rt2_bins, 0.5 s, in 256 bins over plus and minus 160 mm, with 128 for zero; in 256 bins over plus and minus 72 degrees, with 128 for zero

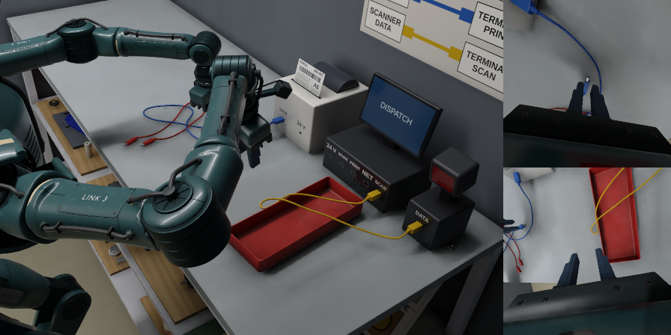R 456 -268 179, 28 15 -95, 0 -99 -15, 32. L 592 15 60, 17 2 -99, -96 -22 -17, 14. Base. Camera -53 -878 754, 52 60 -61, 77 -63 3

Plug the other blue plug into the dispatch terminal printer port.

0 128 128 128 128 128 128 181 132 121 115 128 130 130 222 128 128 128
